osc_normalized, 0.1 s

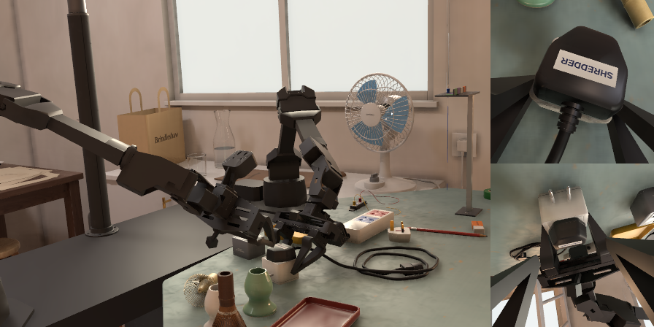R 420 -81 93, 10 77 -64, -99 13 1, 62. L 433 -24 21, -8 -67 -73, -99 15 -3, 57. Camera 1066 -839 424, -65 74 -19, 76 65 -6

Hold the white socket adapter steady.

[0.002, 0.002, 0.000, 0.001, -0.003, -0.004, -0.89, 0.000, -0.001, -0.003, 0.000, 0.000, 0.000, -0.57]
